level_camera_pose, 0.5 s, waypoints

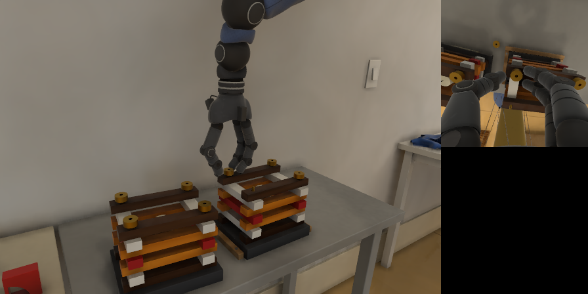R 25 276 707, -1 100 0, 80 1 60, 33, tips 0 -29 176, 15 27 178, -15 27 178. Base. Camera 456, 1 31 95, 100 -2 0
R506569427499600500580501560033t500500500i500500500m500500500 B500500500

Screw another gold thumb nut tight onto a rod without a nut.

R507569426499600500496500600024t500504500i500495500m500496500
